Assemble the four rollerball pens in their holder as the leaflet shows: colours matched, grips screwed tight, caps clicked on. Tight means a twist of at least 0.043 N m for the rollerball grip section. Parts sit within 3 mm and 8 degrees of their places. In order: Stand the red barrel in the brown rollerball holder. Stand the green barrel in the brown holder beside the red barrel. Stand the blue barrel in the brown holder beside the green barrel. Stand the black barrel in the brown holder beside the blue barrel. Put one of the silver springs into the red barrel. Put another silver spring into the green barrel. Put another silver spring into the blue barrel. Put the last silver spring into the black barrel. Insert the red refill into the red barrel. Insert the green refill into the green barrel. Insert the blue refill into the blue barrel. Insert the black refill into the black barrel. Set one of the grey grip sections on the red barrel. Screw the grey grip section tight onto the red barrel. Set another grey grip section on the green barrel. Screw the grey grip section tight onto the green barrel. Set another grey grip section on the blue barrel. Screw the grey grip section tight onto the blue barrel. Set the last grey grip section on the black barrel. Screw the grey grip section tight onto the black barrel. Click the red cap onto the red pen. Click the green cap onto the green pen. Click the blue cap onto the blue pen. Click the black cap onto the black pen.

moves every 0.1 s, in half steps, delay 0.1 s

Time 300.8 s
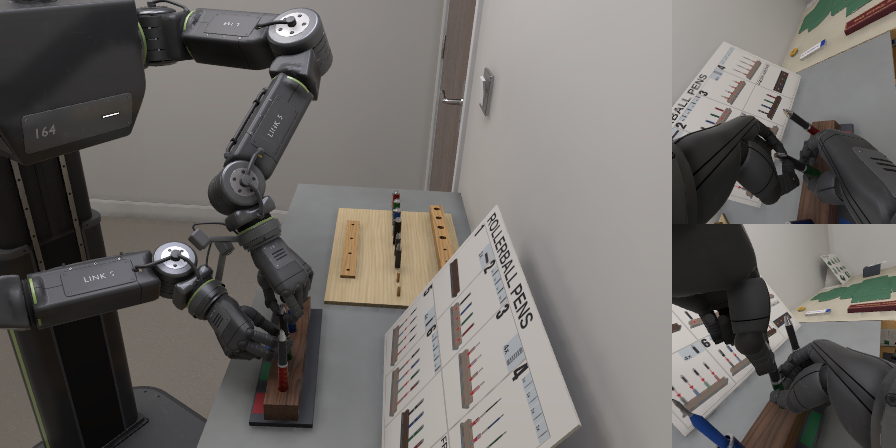C528 R481638414583553517520500402008t513528605i520549605m505549605r492536547l482535543e374607396 L482627414507600506430500572001t517470590i515452592m505462553r491464547l482465543e483543489

Lt499490495i502512493
Lt500498499i501502499
Lt500501500i500499500
Lt500502500i497499500
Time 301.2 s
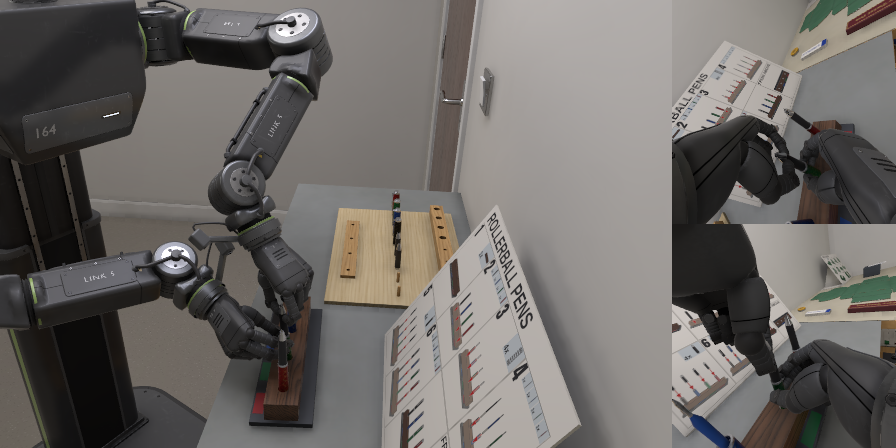C528 R481638414583553517520500402008t512528605i520549605m505549605r492536547l482535543e374607396 L482627414507600506430500572002t517471590i517451593m505462553r491464547l482465543e483543489

Lt499503500i498498500
Lt500503500i499498499
Lt499506501i499493499m500501503r500500501l500501502
Lt498504500m500500505r500501503l500502503
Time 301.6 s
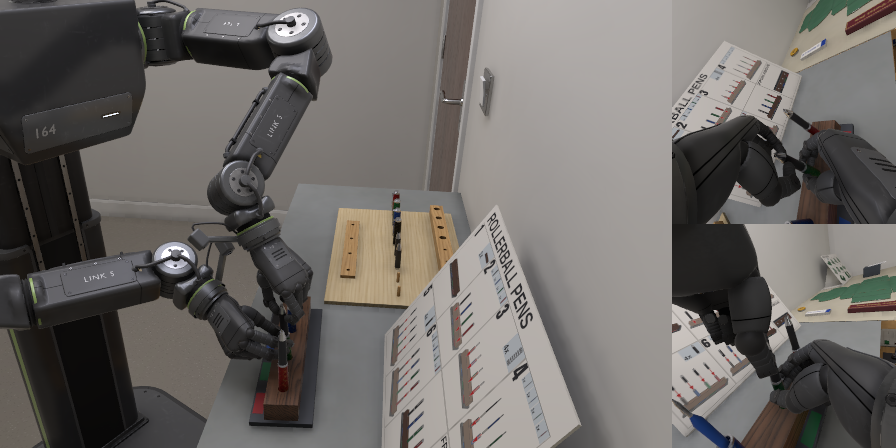C528 R481638414583553517520500402008t512528605i520549605m505549605r492536547l482535543e374607396 L482627414507600506430500572009t516476590i515446592m505463554r491465547l482465544e483543489

Lt498503500i499496499m500500506r500503504l501502505
Li500499500m500500505r500501505l500500503
Lm500500504l500500503
Lm500501504r500500502
